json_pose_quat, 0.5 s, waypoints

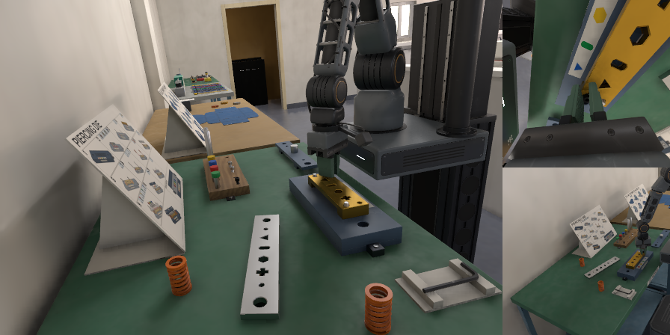R 296 178 73, 0 0 -100, 82 57 0, 13. Base. Camera 592 870 371, -14 -93 -34, -98 19 -11
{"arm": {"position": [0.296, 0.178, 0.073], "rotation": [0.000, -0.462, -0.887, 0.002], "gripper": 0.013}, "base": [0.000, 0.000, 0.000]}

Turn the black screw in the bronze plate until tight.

{"arm": {"position": [0.299, 0.181, 0.074], "rotation": [0.000, -0.596, -0.803, 0.001], "gripper": 0.027}}
